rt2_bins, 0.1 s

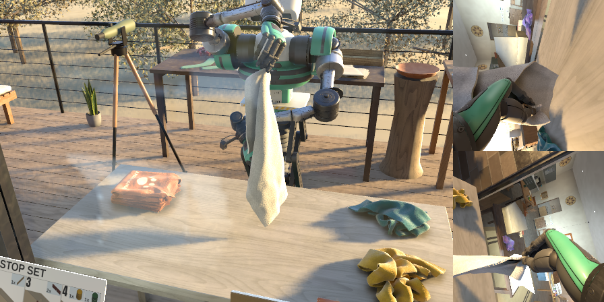R 554 96 1377, 44 -30 -85, 76 62 18, 0, tips 14 41 125, 22 53 127, 5 42 122, -12 47 122, -28 49 110. L 496 89 982, -1 73 -68, -99 -8 -7, 0, tips 16 -37 125, 21 -51 126, 2 -47 126, -12 -47 122, -27 -49 109. Base. Camera 1795 398 1733, -84 -30 -45, -32 95 -4

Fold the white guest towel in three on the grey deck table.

0 129 123 127 128 129 131 255 128 128 128 128 128 128 128 128 128 128 128 128 128 128 128 126 134 132 128 132 118 255 128 128 128 128 128 128 128 128 128 128 128 128 128 128 128 128 128 128
